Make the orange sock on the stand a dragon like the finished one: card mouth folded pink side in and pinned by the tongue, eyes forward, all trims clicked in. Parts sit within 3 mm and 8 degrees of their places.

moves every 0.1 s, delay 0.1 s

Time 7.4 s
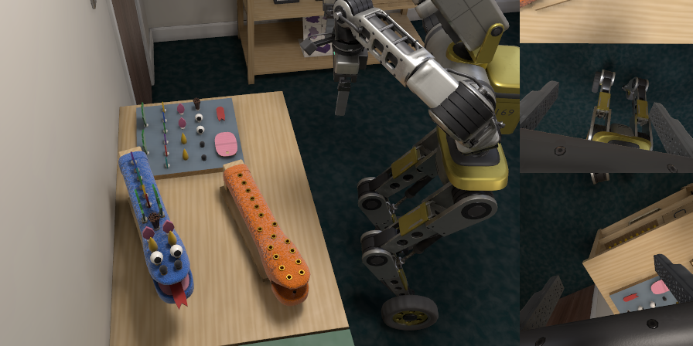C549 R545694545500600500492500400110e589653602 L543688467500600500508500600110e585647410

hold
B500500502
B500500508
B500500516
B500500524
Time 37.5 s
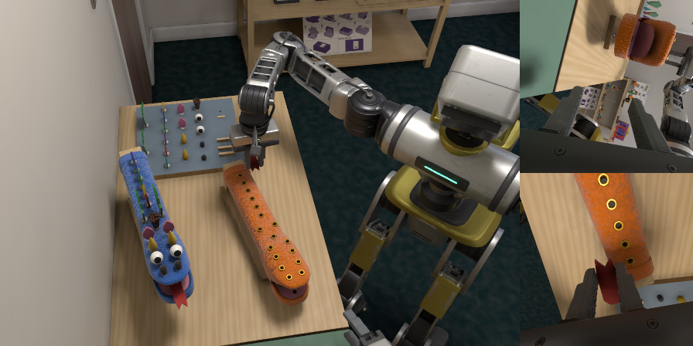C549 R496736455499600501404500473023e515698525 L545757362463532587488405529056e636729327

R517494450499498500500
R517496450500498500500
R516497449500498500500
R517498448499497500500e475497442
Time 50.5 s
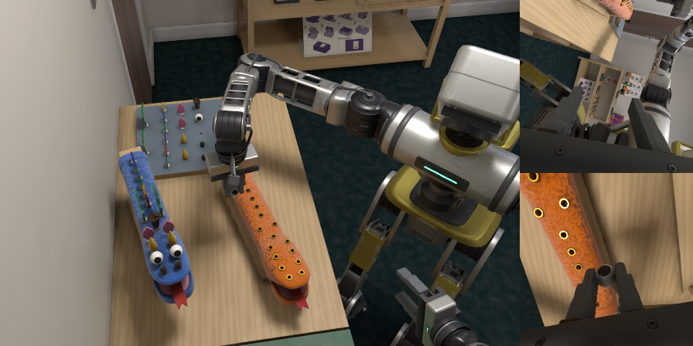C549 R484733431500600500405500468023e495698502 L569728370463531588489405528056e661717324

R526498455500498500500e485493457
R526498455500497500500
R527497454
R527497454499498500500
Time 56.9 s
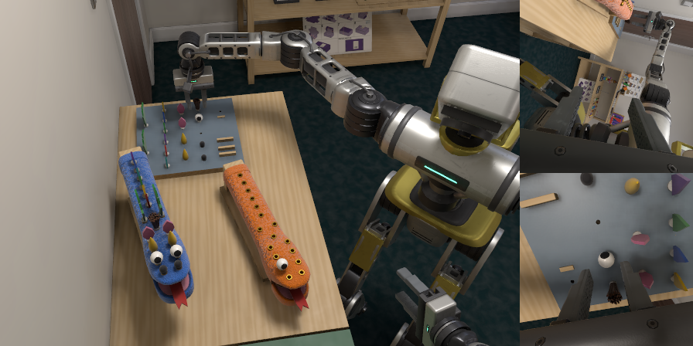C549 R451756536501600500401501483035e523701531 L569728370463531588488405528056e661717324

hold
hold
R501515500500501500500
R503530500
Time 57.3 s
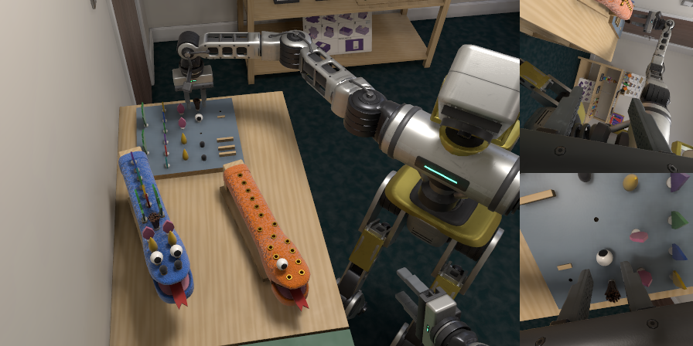C549 R451757536500600500401500483035e523701530 L569728370463531588489405528056e661717324

R502533500e502509500
R500527500
R500515500
hold
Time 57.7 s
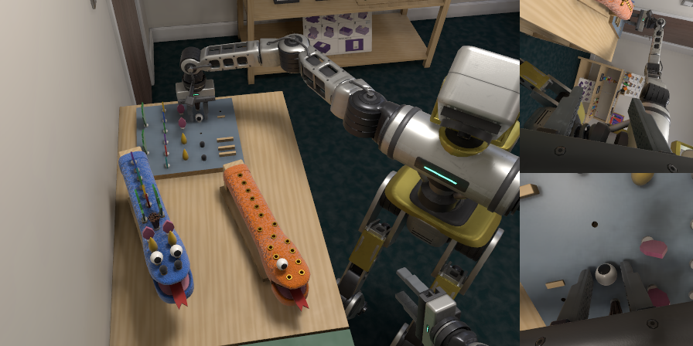C549 R452770536501600500401501484035e523704530 L569728370463531588489405528056e661717324

hold
hold
R500500500500500500466
hold
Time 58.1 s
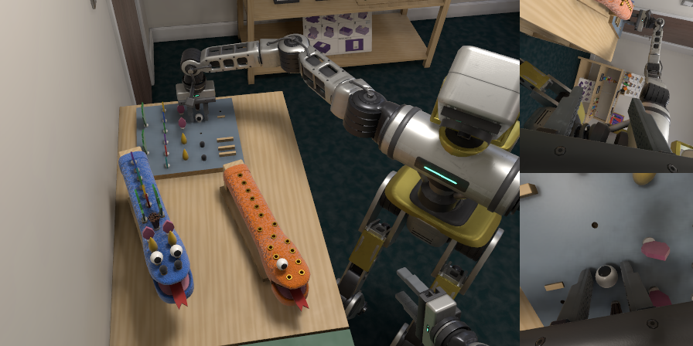C549 R452770536500600500401500484035e523704530 L569728370463531588489405528056e661717324

hold
hold
R500499500
R500492500
R501484498
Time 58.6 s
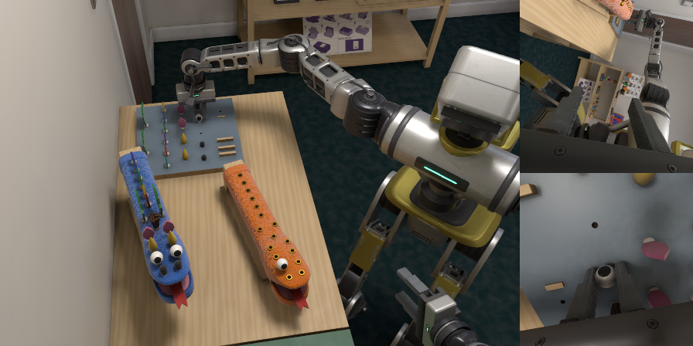C549 R452770536500600500401500484023e523704530 L569728370463531588489405528056e661717324

R506478487
R512476474500499500500
R517477464e515498508
R521480458499498500500e516500508
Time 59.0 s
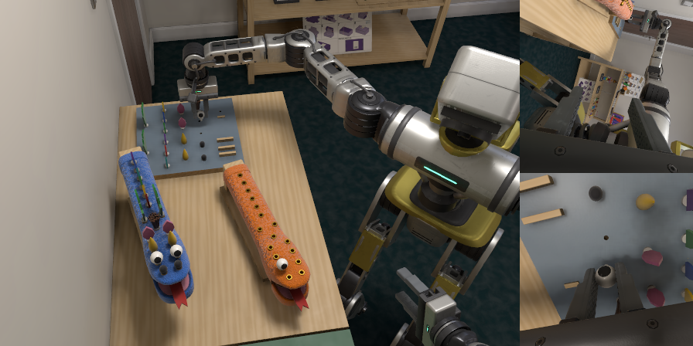C549 R455760529500600501401500483023e526701532 L569728370463531588489405528056e661717324

R522482455499498500500e513499506
R522483455499498499500e506498503
R521482454499498499500e502499501
R522483455500498499500e498500499
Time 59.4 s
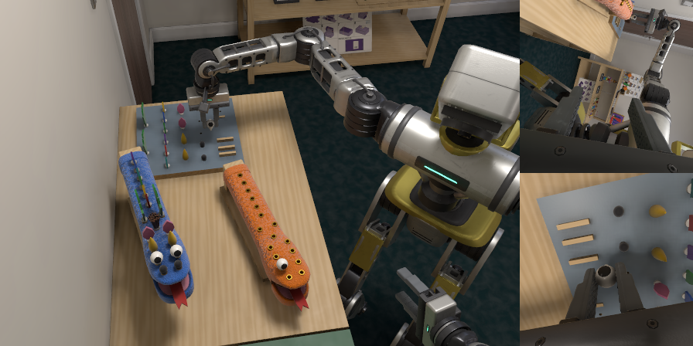C549 R465752509500600500402500480023e532701535 L569728370463531588489405528056e661717324

R522482455500498500500e495499498
R521482454499498500500e491498496
R522482454499497499500e487500494
R522482455e483499492
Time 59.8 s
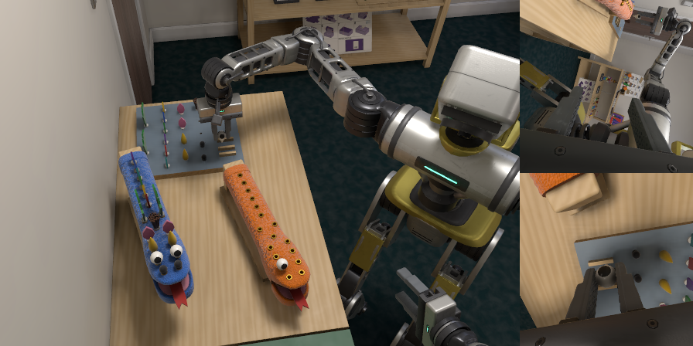C549 R474744489499600500403499477023e530700534 L569728370463531588489405528056e661717324

R521483455500498500500e479500488
R521484454500497500500
R522486454500497500500
R523489454500498499500
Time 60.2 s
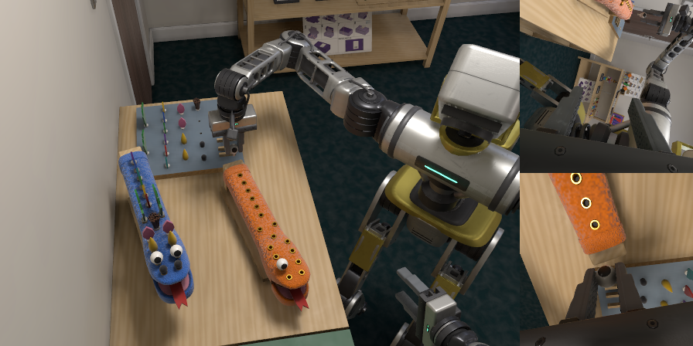C549 R483737469499600500404499473023e521700529 L569728370463531588489405528056e661717324

R523492453499498499500
R522495452499497500500
R522496453
R523497453500498500500
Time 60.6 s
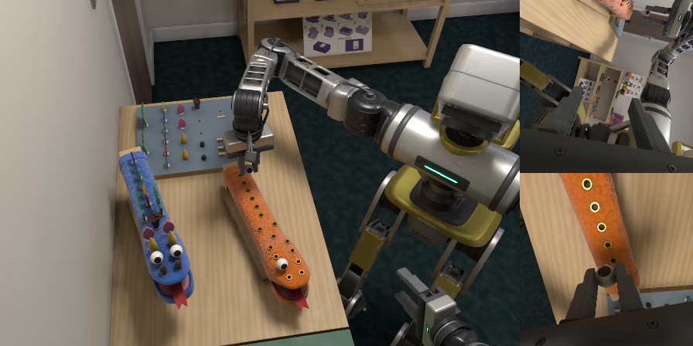C549 R493733448499600500405499469023e507698518 L569728370463531588488405528056e661717324

R523498452500497500500
R522497452
R522497452499498499500e478494449
R523498452499498499500
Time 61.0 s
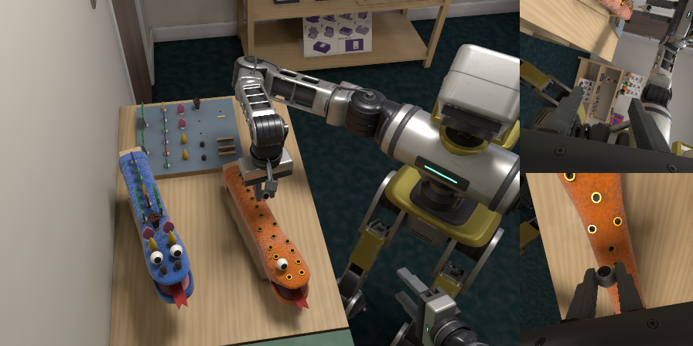C549 R502732426499600501406500466023e493697498 L569728370463531588488405528056e661717324

R523497452499498500500
R523497453500498500500
R522498454500498500500
R521498456499498500500
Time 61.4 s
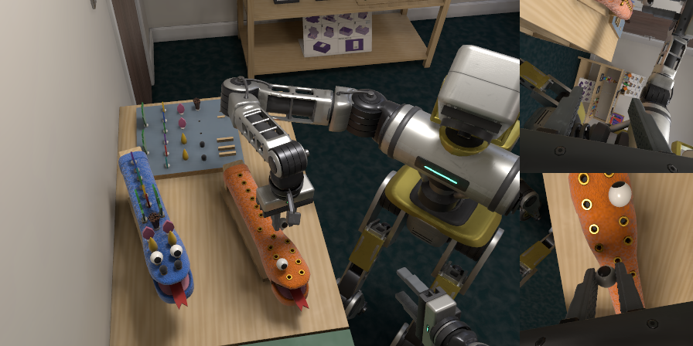C549 R512731405500600501407500464023e486694473 L569728370463531588489405528056e661717324

R517498464
R513498473
R507499486
R502500496500499500500
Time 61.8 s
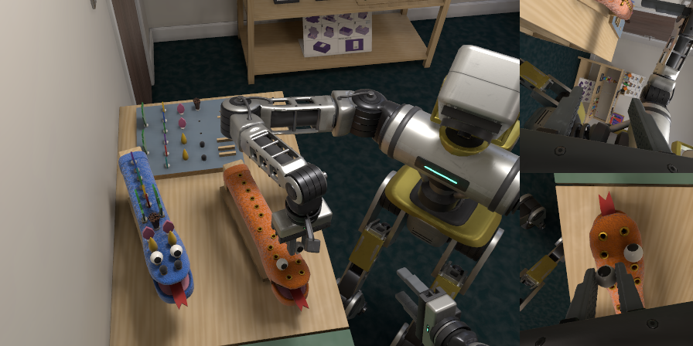C549 R519730391500600500407500462023e487693454 L569728370463531588489405528056e661717324

hold
R499500500500500500500
R500502500
R501510500
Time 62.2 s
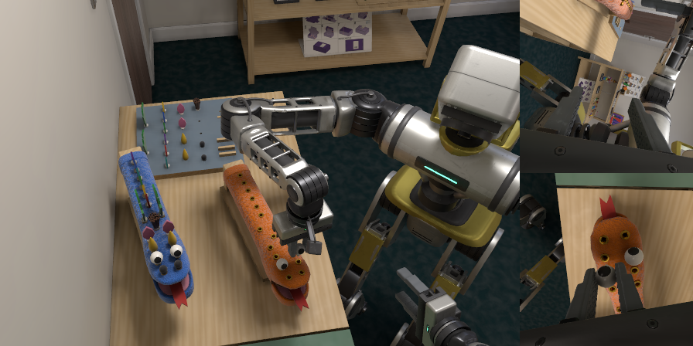C549 R519730390500600500408500462023e487693453 L569728370463531588489405528056e661717324

R501519501
R500520501
R500516500e499505503
R500516499e500502501
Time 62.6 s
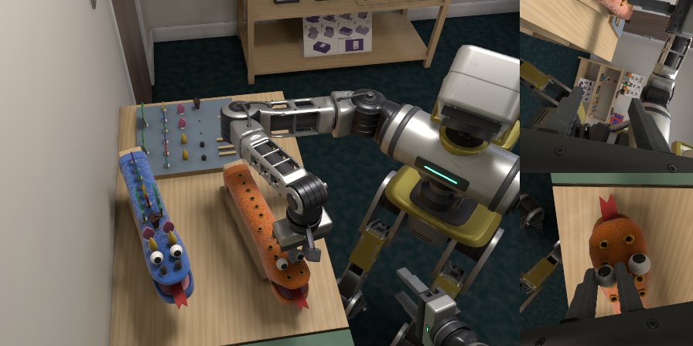C549 R519737391500600500408500462023e487696454 L569728370463531588489405528056e661717324

R500518500e500507500
R499515500e500508500
R499514500e500506500
R499506501e500500501
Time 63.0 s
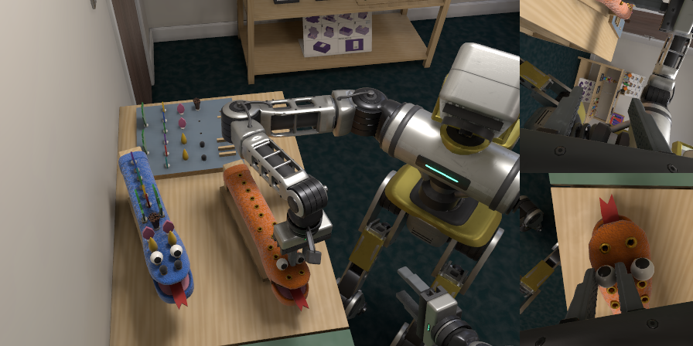C549 R519739390499600499408499462023e487696454 L569728371463531588489405528056e661717324

R499499501e501498498
R499498501
hold
hold
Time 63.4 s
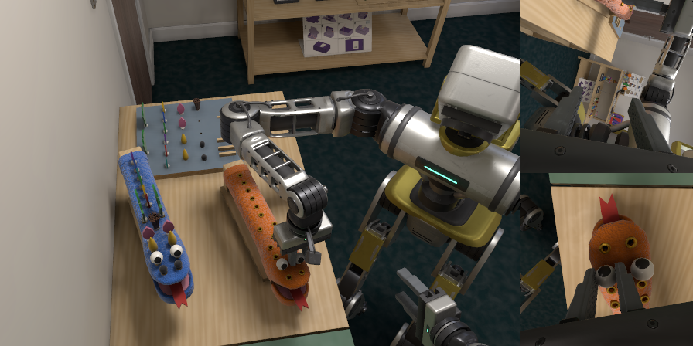C549 R519739390499600499408499462023e487696454 L569728370463530588489405528056e661717324

hold
R499499500501500500510
R499501500501500500509
R500500500
R501497500
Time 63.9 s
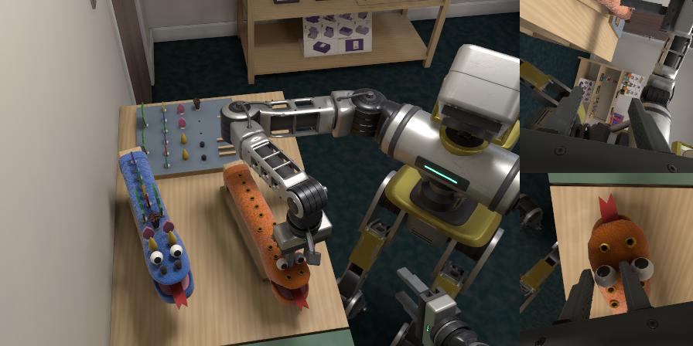C549 R519739391499600500408499462032e487696454 L569728370463531588489405528056e661717324

R500486500
R498477503
R492474514
R484478527500501500500
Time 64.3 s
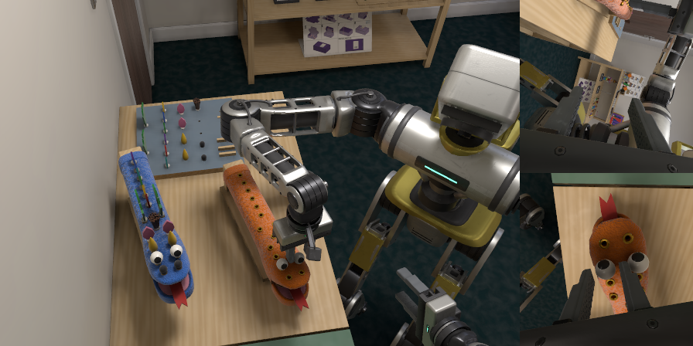C549 R519734391499600500408500462032e487694454 L569728370463531588489405528056e661717324

R478489537500502500500
R475500543500502500500
R474505544500503500500
R473506544500503500500
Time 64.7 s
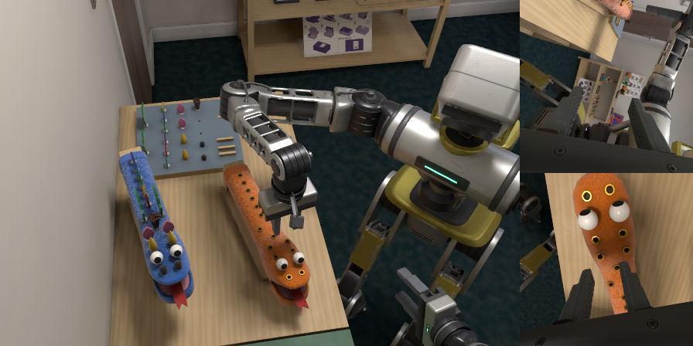C549 R510729406499600500407499464032e486693471 L569728370463530588489405528056e661717324

R473506544501503500500
R474506544501503500500
R474506544500503500500
R474506544500503500500
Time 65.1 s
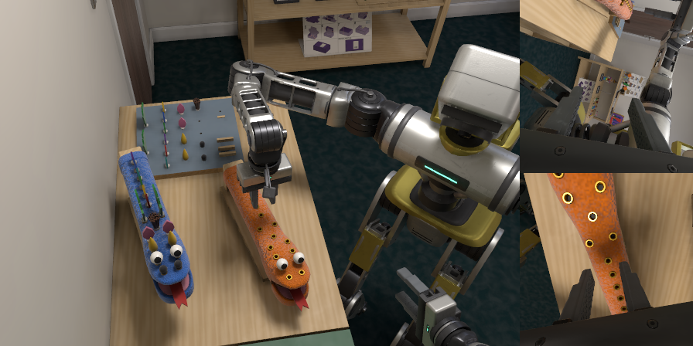C549 R499731426500600500405500468032e492697495 L569728370463530588489405528056e661717324

R474506544501503500500
R474506544501503500500
R473506544500503500500
R473506544500503500500e525504528
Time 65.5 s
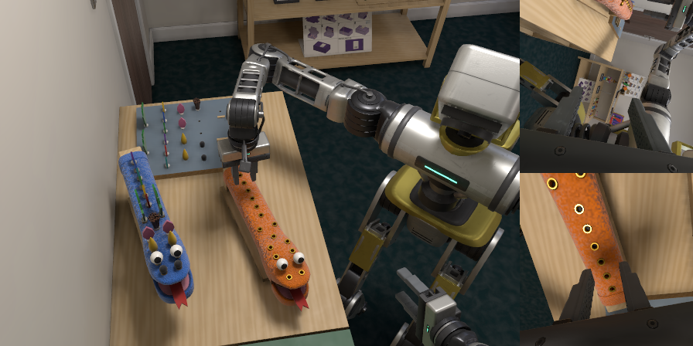C549 R488734445500600500404500473032e503698514 L569728370463530588489405528056e661717324

R474508543500503500500e523505524
R474510542500503500500e521503521
R475514542500503500500e520501517
R475519541501503501500e517501515
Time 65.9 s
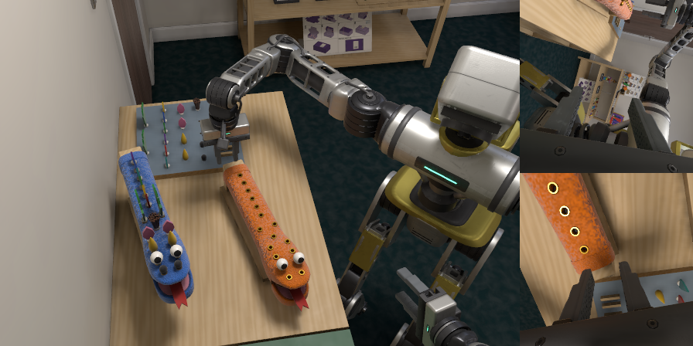C549 R476737465500600499403500477032e514699524 L569727370463531588489405528056e661717324

R476523539501502501500
R477526537500502500500
R478527536500503500500
R480526534
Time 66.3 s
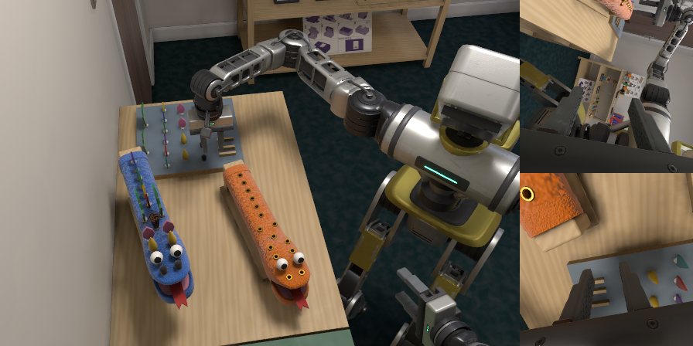C549 R466747483500600500402500481032e521699529 L569728370463531588489405528056e661717324

R484521528500501501500
R488515520500501501500e501503502
R493508510
hold
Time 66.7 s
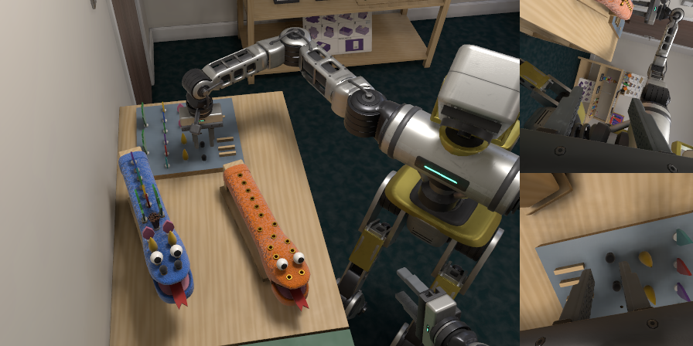C549 R459757495500600500401500483032e522699530 L569728370463531588489405528056e661717324

R500500500
hold
R500502500500501500494
R500515498
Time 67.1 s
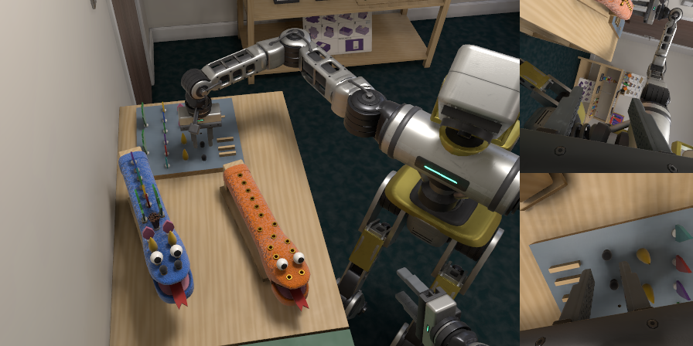C549 R458757496500600500401500483032e522699530 L569728370463531588489405528056e661717324

R499528498
R499531499
R500526500
R500515500
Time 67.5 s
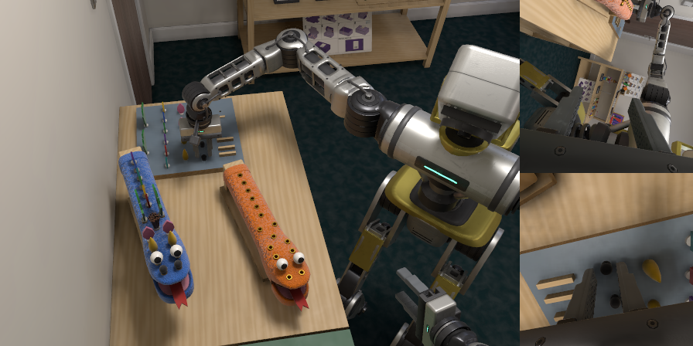C549 R458769496500600500401500484026e521699529 L569728370463531588489405528056e661717324

R500505500
hold
hold
R500500500500500500475
hold
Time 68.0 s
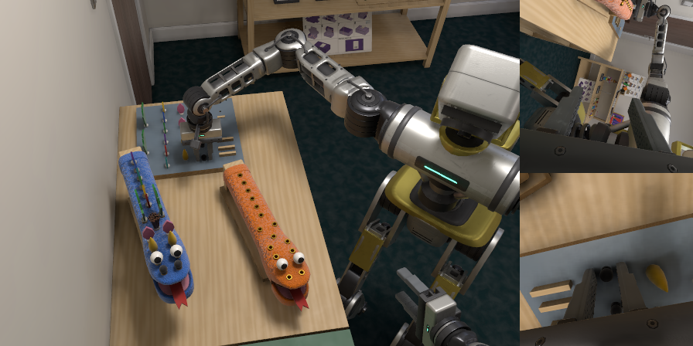C549 R458771496500600500401500484026e520699529 L569728370463531588489405528056e661717324

hold
hold
R500495500
R500487500
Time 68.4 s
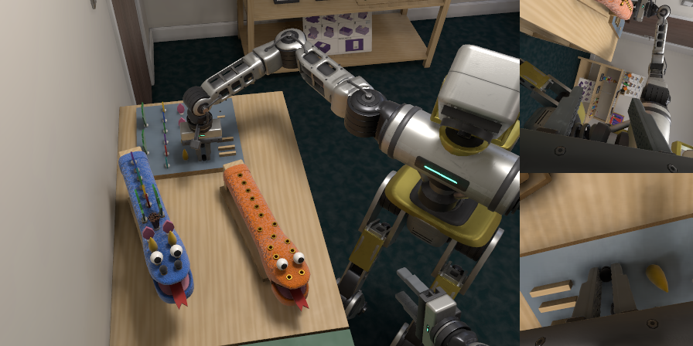C549 R458771496500600500401500484014e520699529 L569728370463531588489405528056e661717324

R502478495e503502503
R507470486e501503502
R512465476501499499500e499502500
R516464470501498499500
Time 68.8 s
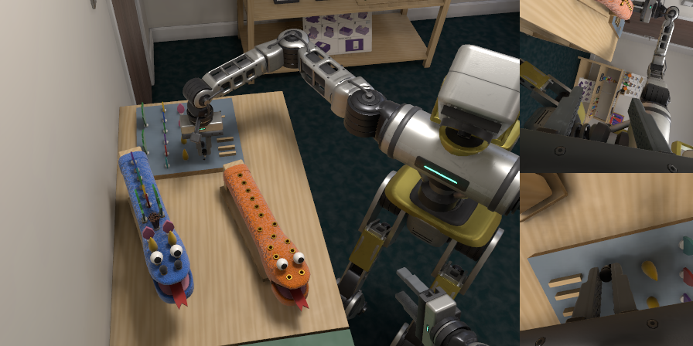C549 R460760491500600500401500484014e521699529 L569728370463531588489405528056e661717324

R517465466500497500500
R517465465
R518466464500498499500
R519469462500497499500
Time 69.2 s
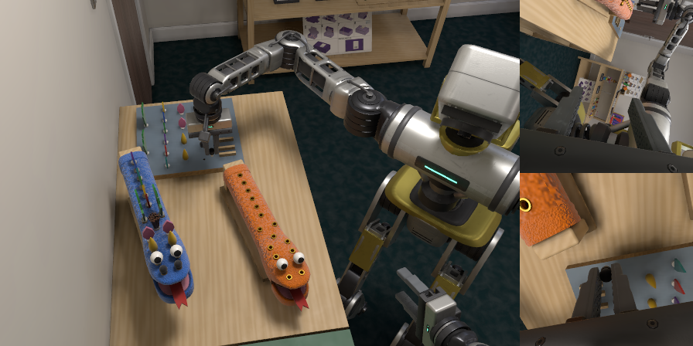C549 R467744476500600500402500481014e519699528 L569728370463531588489405528056e661717324

R520475459500497500500
R522481457500497500500
R523487455500497499500
R523492453499497499500
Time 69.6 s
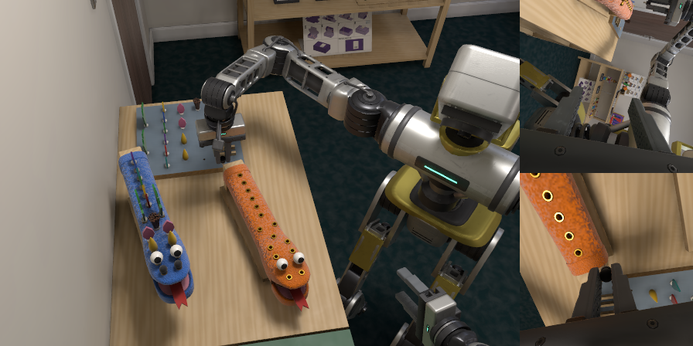C549 R476734458500600501403500476014e510698521 L569728370463531588489405528056e661717324

R523496453499497500500
R523496453500497500500
R524496453500497500500
R524496453500497500500e479495458
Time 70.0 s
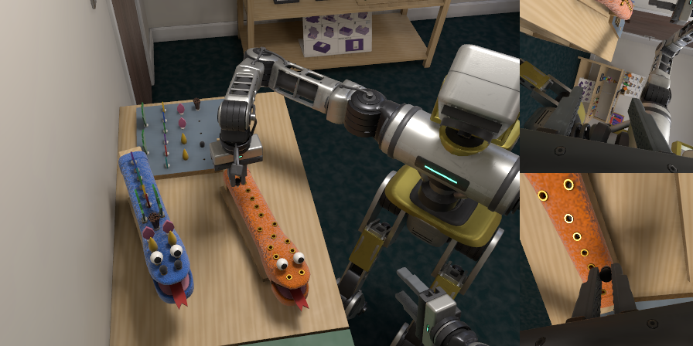C549 R486731437500600501404500472014e498698507 L569728370463531588489405528056e661717324

R524495453499497500500e481493456
R523495453499497500500e484493453
R523496453500497499500
R523496453500497499500
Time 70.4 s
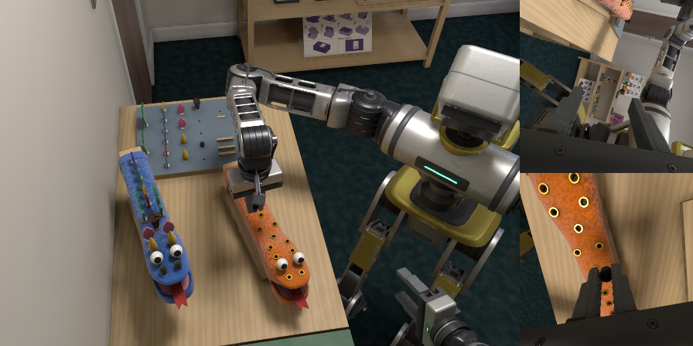C549 R497730416500600501406500467014e489695487 L569728370463531588489405528056e661717324

R524495453499497500500
R524496453499498500500
R523496453499498500500e504485451
R522498455500498500500e507483456
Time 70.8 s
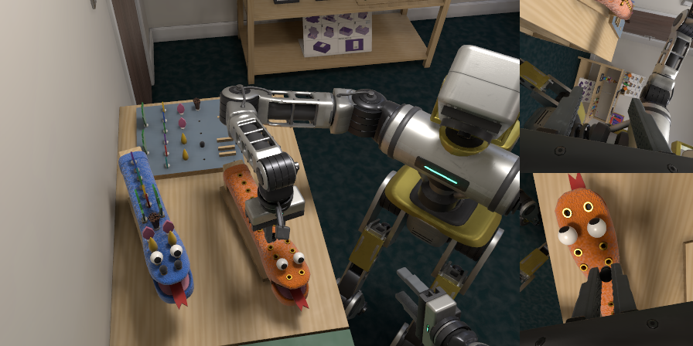C549 R507728395501600501407501464014e486693464 L569728370463531588489405528056e661717324

R519503464
R512512477499499500500
R505513489
R501507496
